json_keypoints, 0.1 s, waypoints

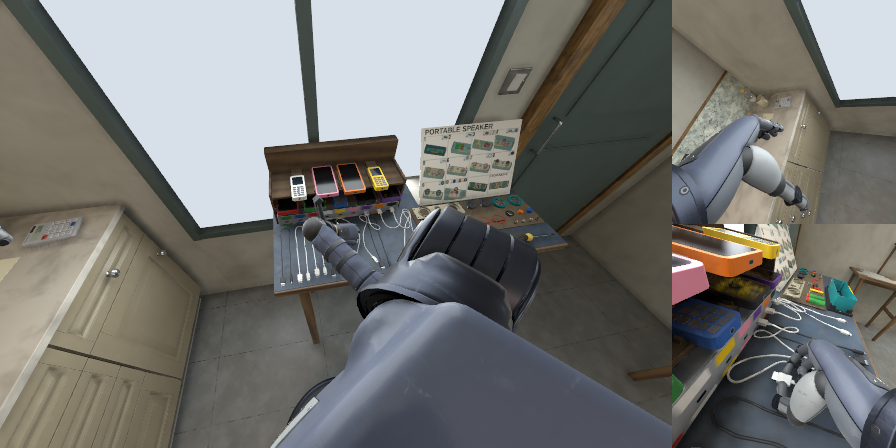R 391 -505 1, 27 -33 -91, -72 -70 4, 3, tips 19 34 106, 18 60 108, 6 44 64, -10 41 57, -22 41 52. L 608 60 454, 0 0 -100, -100 0 0, 96, tips 15 12 123, 21 -106 124, 4 -106 125, -13 -107 122, -28 -104 102. Base. Head -53 50. Camera 97 -62 691, 39 -51 -76, -79 -61 0
{"right": {"points": [358.1, -465.5, 110.1, 398.9, -496.7, 1.0, 382.2, -513.0, 1.9], "thumb": [19.1, 33.7, 105.9], "index": [18.0, 60.5, 107.8], "middle": [6.3, 43.5, 63.8], "ring": [-9.6, 40.7, 57.2], "little": [-21.5, 40.9, 51.8]}, "left": {"points": [607.9, 59.9, 574.2, 549.8, 59.9, 454.2, 665.8, 60.0, 454.1], "thumb": [15.1, 12.0, 123.1], "index": [21.1, -105.6, 124.2], "middle": [4.0, -106.2, 125.3], "ring": [-12.6, -106.9, 121.5], "little": [-28.1, -104.4, 102.2]}, "base": [0.0, 0.0, 0.000], "head": [-0.917, 0.868]}

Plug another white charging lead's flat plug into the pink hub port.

{"right": {"points": [353.3, -481.5, 118.0, 393.1, -513.7, 9.0, 378.9, -527.7, 9.8], "thumb": [19.2, 37.7, 103.9], "index": [19.3, 54.5, 104.8], "middle": [6.3, 43.9, 63.0], "ring": [-10.6, 42.6, 56.1], "little": [-21.3, 41.0, 51.3]}, "left": {"points": [607.8, 60.0, 574.1, 549.7, 60.0, 454.2, 665.7, 60.0, 454.1]}, "base": [0.3, 0.0, 0.000], "head": [-0.911, 0.867]}
